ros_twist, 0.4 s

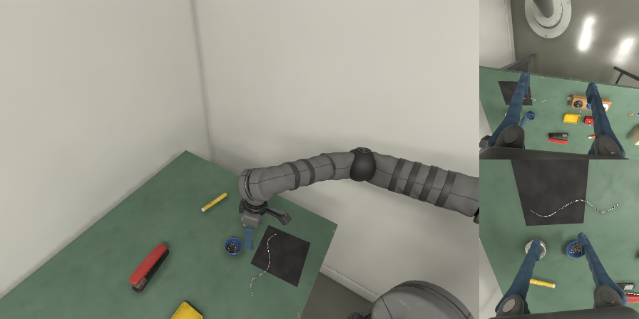R 641 -256 926, 1 0 -100, 14 99 0, 82. L 415 35 1076, 0 0 -100, 39 92 0, 124. Camera 595 129 1635, 16 -70 -69, -98 -21 -1

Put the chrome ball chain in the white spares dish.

right_twist: {linear: {x: -0.091, y: -0.049, z: -0.020}, angular: {x: -0.01, y: 0.00, z: -0.64}}
right_gripper: {position: 0.086}
left_twist: {linear: {x: 0.000, y: 0.000, z: 0.000}, angular: {x: 0.00, y: 0.00, z: 0.00}}
left_gripper: {position: 0.124}
